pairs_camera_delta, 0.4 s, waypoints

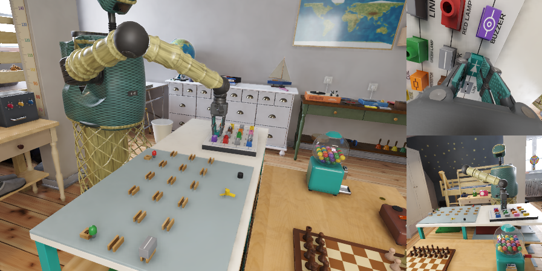R 74 -24 1224, -5 94 34, -97 -13 22, 22. Base. Camera 441, 5 -94 -34

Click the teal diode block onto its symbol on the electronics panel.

position x=+0 y=+6 z=+2 rotation rx=+0.3 ry=-0.1 rz=+0.4 grip=-21 | base forward=+0 left=+0 turn_left=+0.0
